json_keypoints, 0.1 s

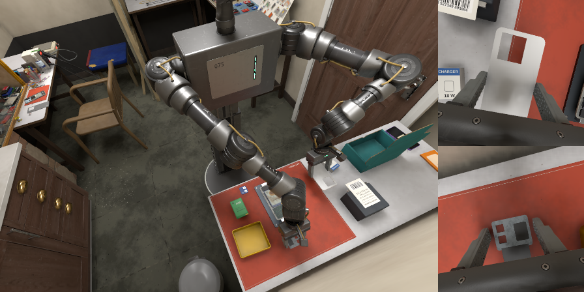R 668 16 15, 36 0 -93, 1 -100 0, 68. L 470 245 104, 32 0 -95, 1 -100 0, 75. Base. Camera 744 -252 940, -57 13 -81, 35 93 -9
{"right": {"points": [625.4, 15.7, 126.9, 667.7, 60.2, 14.8, 668.8, -27.9, 14.8]}, "left": {"points": [431.6, 245.0, 218.0, 470.2, 197.9, 104.2, 469.1, 293.0, 104.3]}, "base": [0.0, 0.0, 0.000]}

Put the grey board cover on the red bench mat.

{"right": {"points": [624.9, 16.0, 142.6, 667.4, 60.5, 30.5, 668.4, -27.9, 30.7]}, "left": {"points": [431.8, 245.3, 217.9, 470.3, 203.8, 104.1, 469.4, 287.8, 104.1]}}
